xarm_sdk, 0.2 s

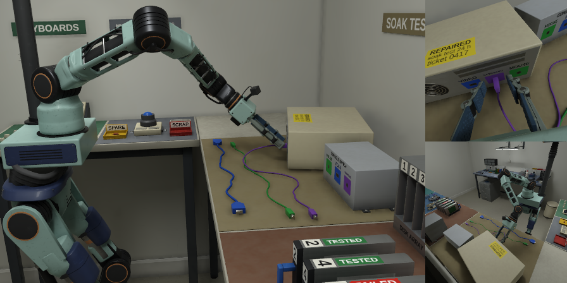R 702 47 69, 73 -18 -66, -23 -97 0, 52. Camera 387 -1313 481, 7 96 -28, 100 -8 -3
arm.set_servo_cartesian([702.3, 46.7, 69.5, 180.0, -48.4, -13.5])
arm.set_gripper_position(319)

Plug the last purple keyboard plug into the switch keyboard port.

arm.set_servo_cartesian([697.4, 47.5, 74.5, 180.0, -48.4, -14.0])
